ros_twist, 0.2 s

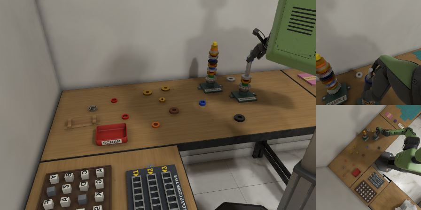R 421 -355 205, 48 18 -86, 34 -94 -1, 16, tips 18 25 107, 18 67 108, 6 45 63, -10 43 55. Base. Camera -195 674 704, 66 -50 -56, -62 -79 -2

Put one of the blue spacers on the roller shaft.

twist: {linear: {x: -0.001, y: 0.002, z: -0.102}, angular: {x: 0.00, y: 0.00, z: 0.00}}
gripper: {position: 0.001}
thumb: {thumb_x: 0.000, thumb_y: 0.000, thumb_z: 0.000}
index: {index_x: 0.000, index_y: 0.000, index_z: 0.000}
middle: {middle_x: 0.000, middle_y: 0.000, middle_z: 0.000}
ring: {ring_x: 0.000, ring_y: 0.000, ring_z: 0.000}
cmd_vel: {linear: {x: 0.000, y: 0.000}, angular: {z: 0.00}}
